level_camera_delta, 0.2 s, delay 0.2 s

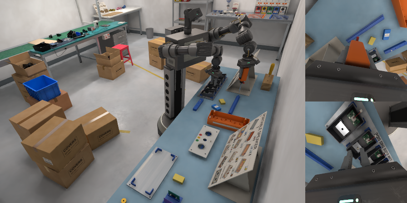R 473 838 1425, 0 100 0, -53 0 85, 24. L 632 687 1265, -1 100 0, -98 -1 -17, 42. Base. Camera 931, -3 57 82, 100 6 0

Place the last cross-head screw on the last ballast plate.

R436486428500500500499 L499499500500500500490 B500500500
